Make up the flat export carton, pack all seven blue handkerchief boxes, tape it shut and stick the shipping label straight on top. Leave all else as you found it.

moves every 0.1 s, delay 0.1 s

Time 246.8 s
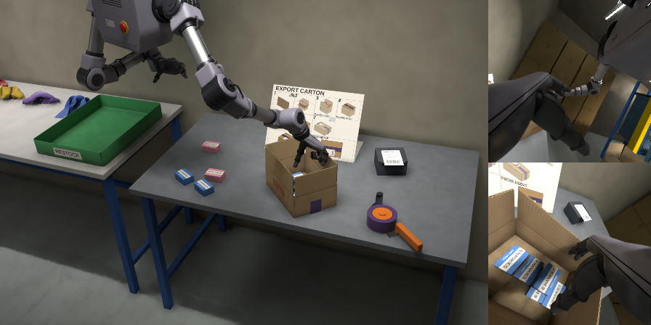C533 R546773667485598490592518536096t515492624i526605625m505602625r489541564l473538558e470680629 L409709744496518402410542512096t515512623i526396625m505393625r484393621l460398603e332705739

R500469501i500498501r500500501
R499485502i500498501r500500501
hold
hold
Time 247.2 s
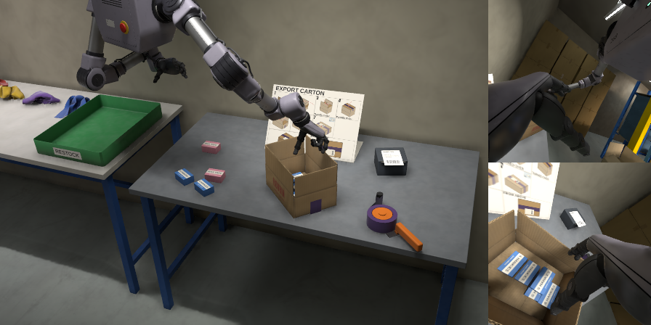C533 R546762667484598490592518536096t515492624i526603625m505602625r489540566l473538559e480660622 L409710744496518402410542512096t515512623i526396625m505393625r484393621l460398603e332705739

R500500499
hold
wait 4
R500500499
hold
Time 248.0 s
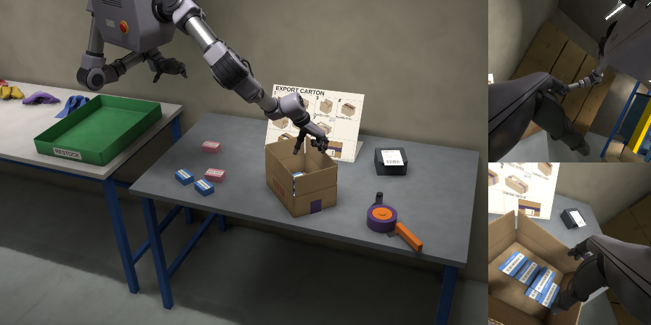C533 R546762667484598490592518536095t515492624i525601626m505602625r489540566l473538559e481659621 L409709744496518402410542512096t515512623i526396625m505393625r484393621l460398603e332705739

hold
hold
B500501500
B500510500
B500525500
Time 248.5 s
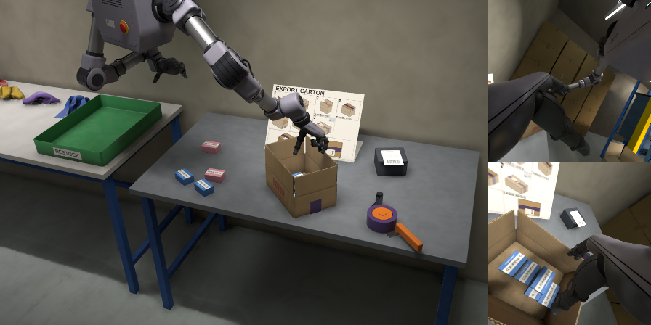C533 R545762667484598490592518536095t515492624i525601626m505602625r489540566l473538559e480659622 L408709745496518402410543512096t515512623i526396625m505393625r484393621l460398603e332706740

R499501502 B499541500
B499550500
B499551500
B500541501
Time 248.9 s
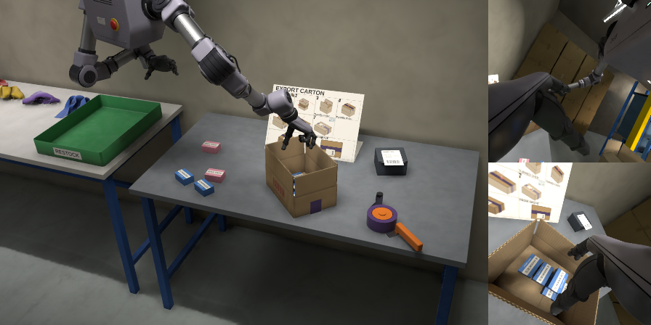C533 R531762680484598490591518536095t515492624i525601626m505602625r489540566l473538559e467659635 L394710758495518402410542512096t515512623i526396625m505393625r484393621l460398603e318706752

B500525501
hold
hold
hold
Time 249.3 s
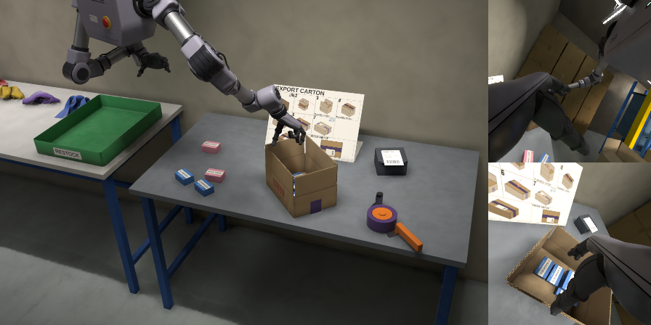C533 R526762685484598490591518536095t515492624i525601626m505602625r489540566l473538559e462659640 L389709762496518402410542512096t515512623i526396625m505393625r484393621l460398603e313705757

hold
hold
hold
R496498507499497500500
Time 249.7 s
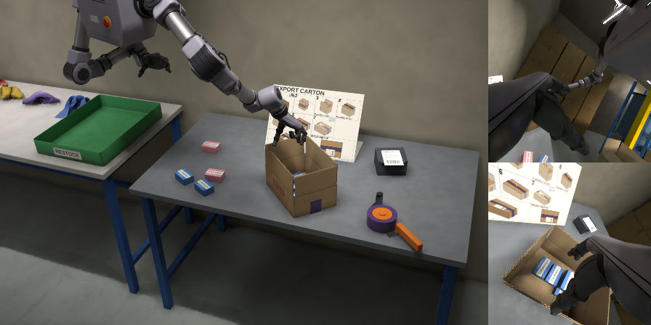C533 R527762684484598490591518536095t515492624i525601626m505602625r489540566l473538559e462659639 L390709762496518402410542512096t515512623i526396625m505393625r484393621l460398603e313705756

R491495515499493499500
R484493528499488499500
R479494538498484499500
R476498547498482499500
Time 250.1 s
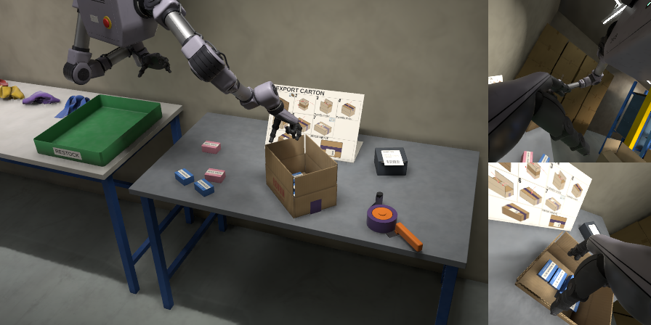C533 R522760692487598487587518547095t515492624i525601626m505602625r489540566l473538559e462659639 L390709762496518402410542512096t515512623i526396625m505393625r484393621l460398603e313705757

R476502551499481499500
R479505553500481498500
R481506554500481498500
R482506555501481498500
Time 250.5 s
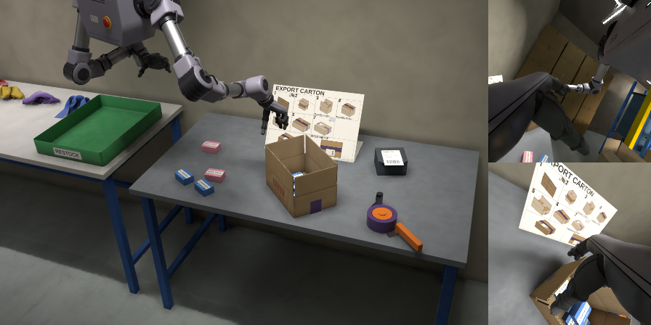C533 R513761713494598483572517568095t515492624i525601626m505602625r489540566l473538559e450678644 L390709762496518402410542512096t515512623i526396625m505393625r484393621l460398603e313706757

R483506554501480497500
R481508550501479497500
R476510540500479498500
R468513522498480500500
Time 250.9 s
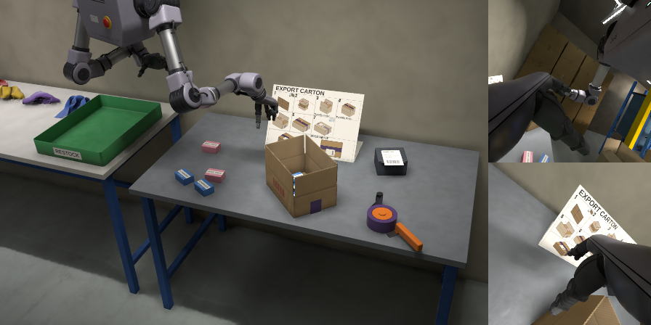C533 R505764734502599483550514585095t515492624i525601626m505603625r489540566l473538559e437699662 L389709762496518402410542512096t515512623i526396625m505393625r484393621l460398603e313706756

R460517506496480502500
R453520492494480504500
R451521486494481505500
R451521484494482505500
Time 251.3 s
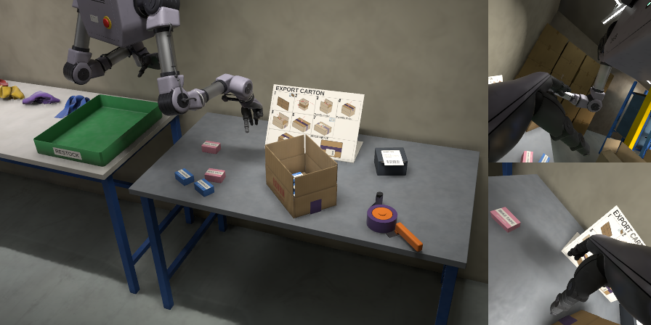C533 R488771735505597478524521595095t515492624i525601626m505603625r489540566l473538559e426704668 L390709762496518402410542512096t515512623i526396625m505393625r484393621l460398603e313706757

R449522483495482505500
R449521483496482505500
R449520484497482505500
R450519485498482505500
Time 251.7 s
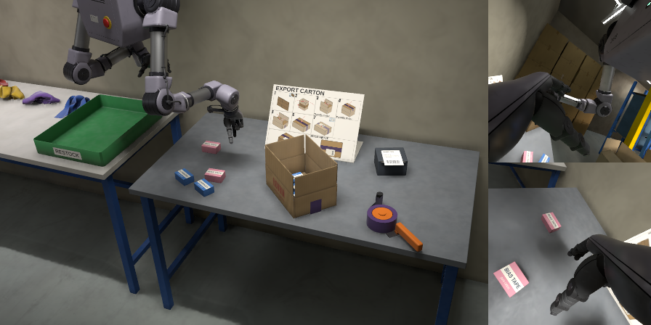C533 R467779727505596472497528596095t515492624i525601626m505603625r489540566l473538559e412703667 L390709762496518402410542512096t515512623i526396625m505393625r484393621l460398603e313706757

R449519486499482506500
R449520486500482506500
R449520487501483505500
R448519488502483505500
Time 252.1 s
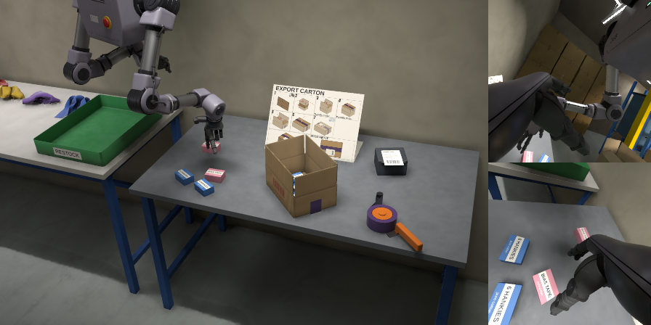C533 R446788721506596473470528591095t515492624i525601626m505603625r489540566l473538559e399701667 L390709762496518402410542512096t515512623i526396625m505393625r484393621l460398603e313706757

R448519489503483506500
R450518490503484506500
R455516491503486505500
R464512493503489503500
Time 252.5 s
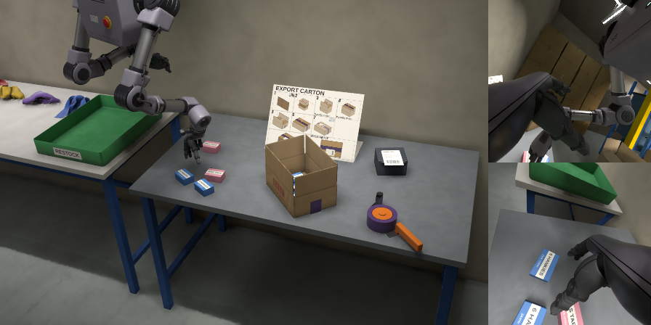C533 R425795716504597478448521583095t515492624i525601626m505603625r489540566l473538559e387698670 L390709762496518402410542512096t515512623i526396625m505393625r484393621l460398603e313706757

R476509496502493502500
R488504498501497501500
hold
hold
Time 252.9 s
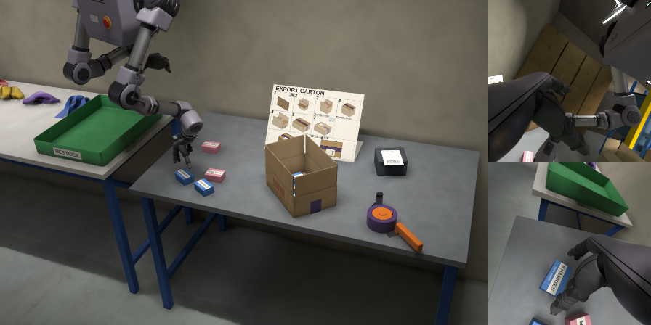C533 R417798715504598481440518578095t515492624i525601626m505603625r489540566l473538559e382696672 L390709762496518402410542512096t515512623i526396625m505393625r484393621l460398603e313706757

hold
hold
hold
R500511500
R499523499500499500500
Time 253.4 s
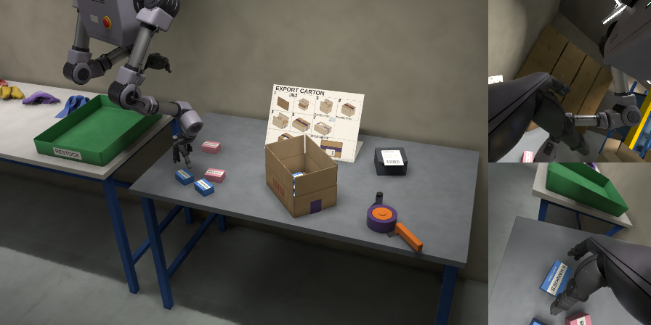C533 R417798715504598481441518578095t515492624i525601626m505603625r489540566l473538559e382696671 L390709762496518402410542512096t515512623i526396625m505393625r484393621l460398603e313705757

R499532499
R499534500t500502500m500498500
R500527500t500505500i500498499m500495500
R500517500t500508500i499494499m500492500
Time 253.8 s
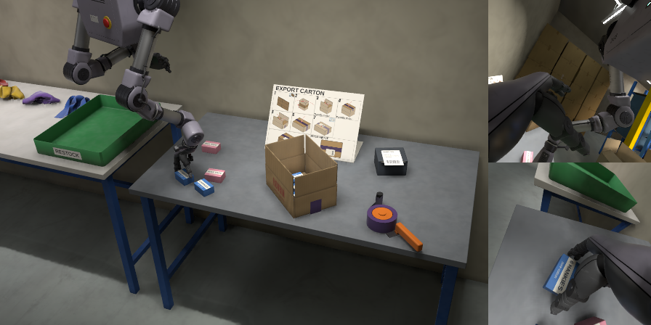C533 R416811714504598480440518578093t515493624i525601626m505601625r489540566l473538559e387700676 L390709762496518402410542512096t515512623i526396625m505393625r484393621l460398603e313705757

R500508500t500510500i499492499m500490500
R500503500t500505500m500495500
Rt500505500m500495500
Rt500507500i500498500
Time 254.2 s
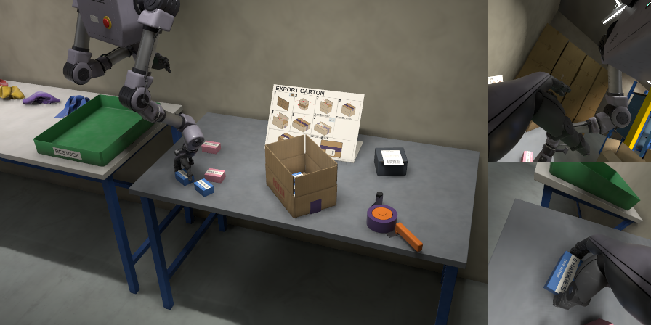C533 R416815715504598481440518578076t515502624i525593625m505593625r489540566l473538559e389702678 L390709762496518402410542512096t515512623i526396625m505393625r484393621l460398603e313705757

Rt501523499i499490501m500489499r500500498l500500498
Rt502537496i499482501m500482498r500500497
Rt502539494i499480500m500480497l500500497
R499499500t502536494m500480497r500500497
R500497500t503533495i499482499m500481497r500500497l500500498
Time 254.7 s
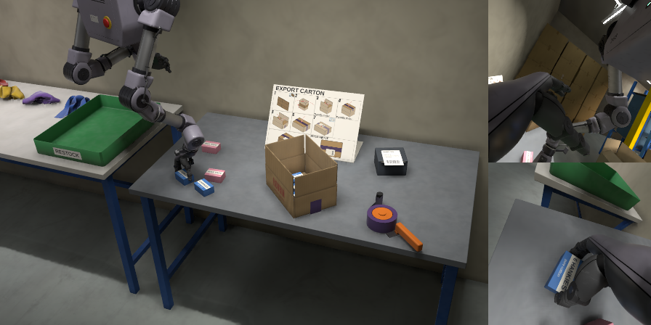C533 R416814714504598481440518578070t514506624i525591626m505591625r489540563l473538557e389702677 L390709762496518402410542512096t515512623i526396625m505393625r484393621l460398603e313705757

R500491500t503529497i499483500m500483498l500500498
R500476500t503524498i499487500m500486499r500500497l500500498
R500462500t503519499i499490500m500489499l500501498
R499460500t502516499i499491500m500490499r500501497l500501498
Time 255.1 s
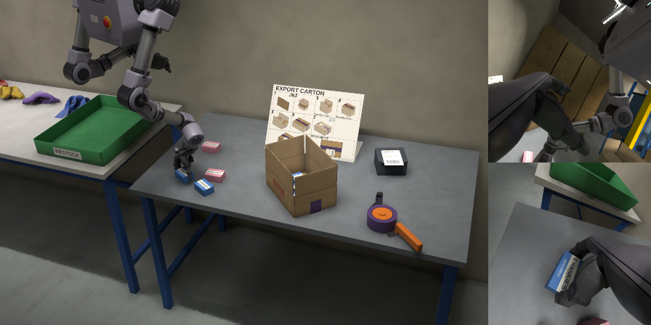C533 R416810714504598481440518578070t514506624i525591626m505591625r489540560l473538554e387700676 L390709762496518402410542512096t515512623i526396625m505393625r484393621l460398603e313706757

R500468500t501514500i499492500m500491499l500501498
R500482500t501513500r500501498l500501498
Rr500501498
Rt501518500i499491501m500491500r500501499l500501499
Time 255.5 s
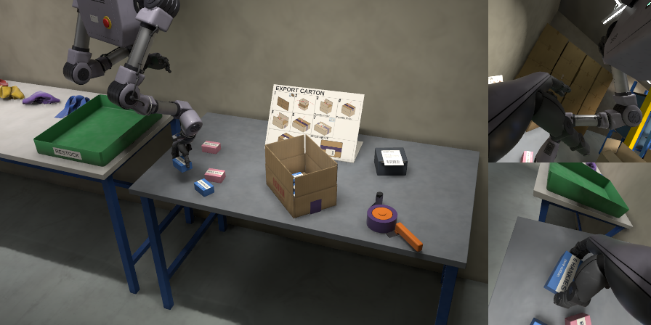C533 R416797714504598481440518578072t515504624i525591625m505591625r488541557l472539552e381695671 L390709762496518402410542512096t515512623i526396625m505393625r484393621l460398603e313705757

Rt501521499i499490500m500490499r500501499
Rm500489499
Rt501524498i499487500m500487498r500501500
R500497501m500487499
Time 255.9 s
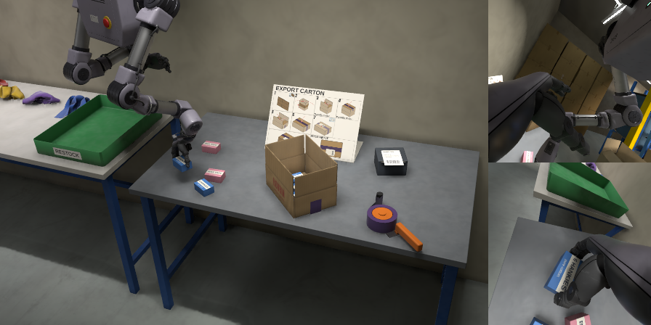C533 R416797714504598481440518578071t515505624i525591625m505591625r488543556l472540551e381695671 L390709762496518402410542512096t515512623i526396625m505393625r484393621l460398603e313705757

R500491501t502523499i499488501m500488499
R500481501t502521499i499489500
R500470501t502519499i499490500m500489499
R500463500t501520499
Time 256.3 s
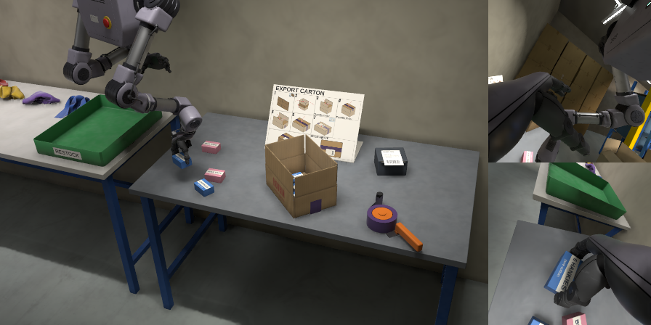C533 R416792715504598481440518578071t515505624i525591625m505591625r488543556l472540551e380694670 L390709762496518402410542512096t515512623i526396625m505393625r484393621l460398603e313706757

R500461500
R500466499t501519499
R500475499t501518499m500490499
R500486499
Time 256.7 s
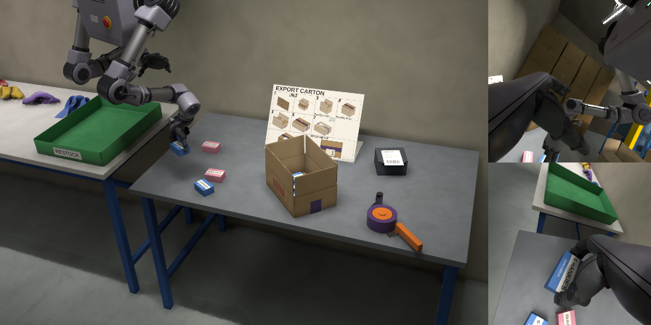C533 R416777715504598481440518578071t515505624i525591625m505591625r488543556l472540551e375688667 L390709762496518402410542512096t515512623i526396625m505393625r484393621l460398603e313705757

R500494500i499491500
Rt501517500
Rm500491499
Rt501516500i499492501
Rt501517500 B503497496
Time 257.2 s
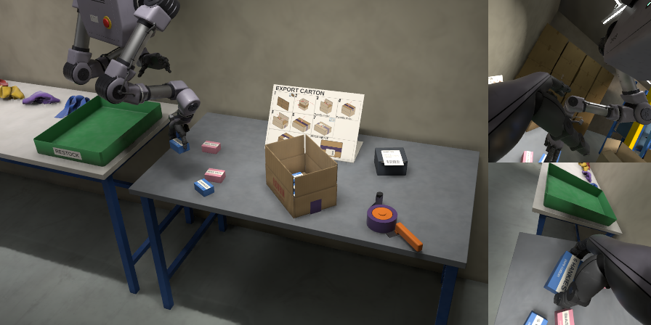C533 R416775714504598481440518578072t515504624i525591625m505591625r488543556l472540551e374687666 L390709762496518402410542512096t515512623i526396625m505393625r484393621l460398603e313705757

Rt501519499i499491500m500490499 B510489483
Rt502522499i499489500m500489499 B520477464
Rt502525498i499488500m500487498 B528467447
Rt502524499m500488499 B534459436
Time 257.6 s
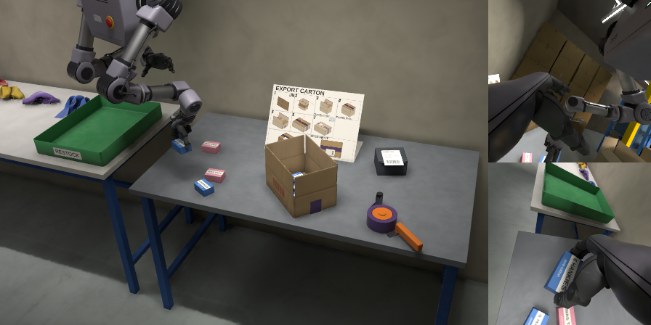C533 R422775712502598480445518582071t515504624i525591625m505591625r488543556l472540551e378687666 L398710761489518402411542518096t515512623i526396625m505393625r484393621l460398603e325705761

Rt502522499 B536457433
Rt501521499i499490500m500489499 B533460438
Rt501520499 B528467448
B520477463
